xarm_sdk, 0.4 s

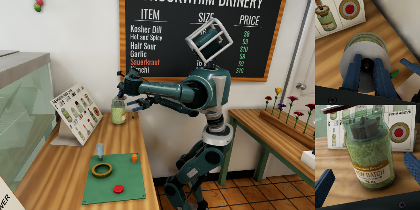R 539 32 908, 61 77 -15, 78 -62 0, 110. L 575 110 1012, 57 -13 -81, -22 -98 1, 20. Base. Camera -183 1214 1454, 37 -86 -36, -91 -42 5
right.set_servo_cartesian([539.0, 32.1, 907.7, -179.4, -81.1, 50.9])
right.set_gripper_position(850)
left.set_servo_cartesian([574.7, 110.2, 1011.7, 179.6, -35.7, -12.4])
left.set_gripper_position(151)
base.move(0.0, 0.0, 0.0)

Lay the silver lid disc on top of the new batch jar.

right.set_servo_cartesian([539.1, 32.0, 907.6, -179.2, -81.2, 50.8])
left.set_servo_cartesian([596.9, 104.6, 1004.6, 179.5, -35.7, -12.4])
left.set_gripper_position(0)
base.move(-0.1, 0.1, 0.0)
